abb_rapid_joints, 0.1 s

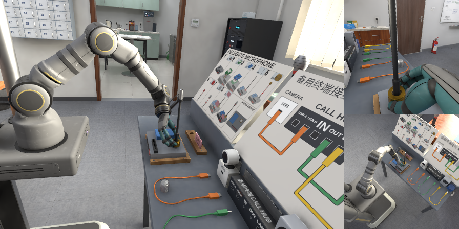R joints -14 44 7 95 122 -78 20, 507 -25 859, 53 -46 -71, -66 -75 -1, 26, tips 12 20 105, 20 58 106, 6 59 105. Torso joints 508. Base. Camera 331 -648 1266, 22 88 -42, 98 -20 8
MoveAbsJ [-13.7,43.9,7.5,94.9,121.7,-77.8,20.4], vmax, fine, tool0;
g_MoveTo 26.0;
Set_thumb [12.4,19.9,104.6];
Set_index [20.3,58.0,105.7];
Set_middle [5.6,58.9,104.8];
Set_torso [508.1];
Set_base [0.0,0.0,0.0];

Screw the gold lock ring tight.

MoveAbsJ [-12.7,56.8,7.1,70.5,135.2,-95.8,22.3], vmax, fine, tool0;
g_MoveTo 11.2;
Set_thumb [13.8,32.2,101.5];
Set_index [19.1,50.0,103.7];
Set_middle [5.4,54.3,103.4];
